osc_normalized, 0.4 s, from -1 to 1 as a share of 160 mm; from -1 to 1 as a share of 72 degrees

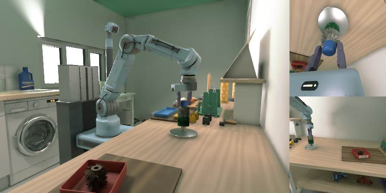R 568 -61 968, 0 -1 -100, 69 72 0, 42. Camera 748 -856 1091, -45 89 -12, 89 45 0

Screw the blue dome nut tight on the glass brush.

[-0.090, 0.029, 0.001, -0.003, 0.006, 0.641, -0.16]
